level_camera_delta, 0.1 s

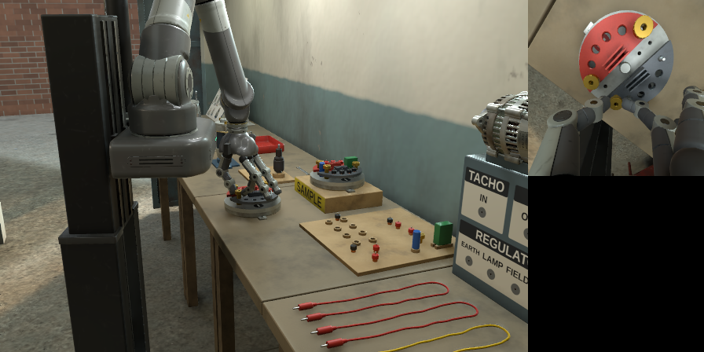R -79 474 1431, 0 100 0, 88 0 -48, 15, tips 0 -20 174, 30 114 166, 0 18 176, -30 115 164. Base. Camera 1353, 0 29 96, 100 1 0

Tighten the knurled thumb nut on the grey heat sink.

R500499500500500500485t500537479i500493504m500446461r500492505 B500500500
